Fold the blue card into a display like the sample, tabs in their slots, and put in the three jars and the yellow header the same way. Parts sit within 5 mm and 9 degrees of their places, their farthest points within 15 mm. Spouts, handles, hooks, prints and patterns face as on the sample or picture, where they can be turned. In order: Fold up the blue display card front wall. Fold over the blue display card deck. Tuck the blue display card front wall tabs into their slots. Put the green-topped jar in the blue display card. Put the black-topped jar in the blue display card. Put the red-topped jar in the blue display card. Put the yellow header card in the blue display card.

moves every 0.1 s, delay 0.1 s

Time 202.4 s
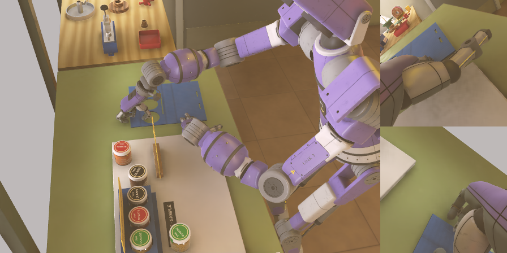C547 R452770510513599502402513486030t516516607i516578607m506544575r490540566e536718547 L505776491496599511514511402073t609440558i525360601m504345600r483360603e564735416

R507501502
R505501501 Lm501495493
R502501501500500499500i500497500
R501500501501500497500i500495500 Lm501495493
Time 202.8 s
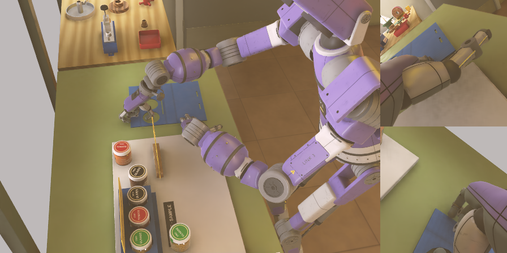C547 R455770511512599502402512486033t516516607i516583608m506544575r490540566e539719549 L505776491496599511514512402073t609440558i525360601m504344599r483360603e564735416

R500498501501500494500i500493499 Lm500499499
R500496500501501492500 Lm500502502
R500494500501501491500i501491498 Lm500503505
R501492501502500490500i501490498 Lm500504505
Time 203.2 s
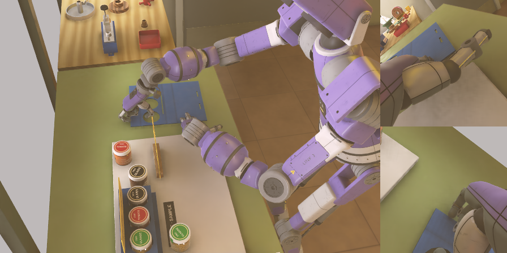C547 R455768511520598503403520487033t516516607i515583608m506544575r490540566e536717547 L505776491496599511514512402074t609440558i525360601m505343598r483360603e564735416

R501489501502500489500
R502487500502500488500i501489498
R503485500502500488500i501488498
R505485500501499490500i502487497 Lm499502502
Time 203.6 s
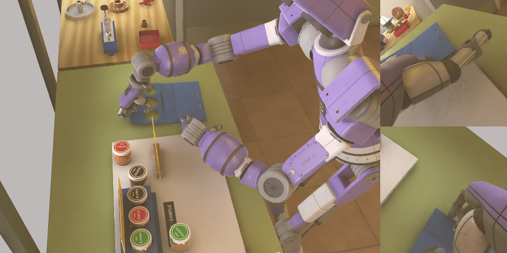C547 R455762511534594505407535487033t516516607i515583608m506544575r490540566e530712543 L505776491496599511513512402072t609440558i525360601m505346601r484360603e564735416

R507485501501500492500i502486497 Lm499502501
R509485501501500494500i502486497 Lm498501501
R510485501i502487498 Lm498502501
R511488502500499499500
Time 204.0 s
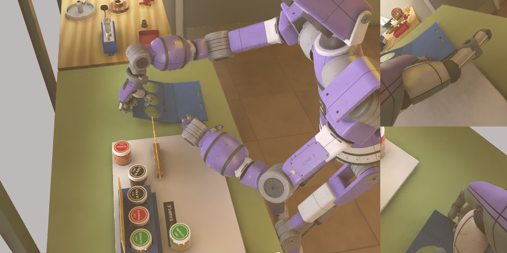C547 R457754511542591506410542488030t516516607i516578606m506544575r490540566e527707541 L505776491496599511513512402072t609440558i527360601m504346601r485360603e564735416

R512489502500500501500 Lm499502502
R507492502500500503500i501491500 Lm500501503
R497497501499499504500 Lm501505507
R485501503498499507500i499504502 Lm502504506
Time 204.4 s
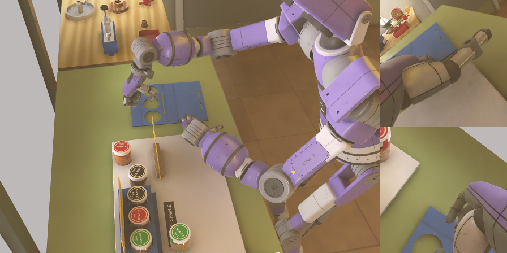C547 R460750512538592506409539488026t516516607i517569606m506544575r490540566e529708546 L505776491496599511513512402072t609440558i527360601m503346602r485360603e564735416

R478508508498500509500i499508502 Lm504504504
R478514516499500510500i499508501 Lm504501501
R480518522499500510500i499505500 Lm504495493
R484520523499500509500
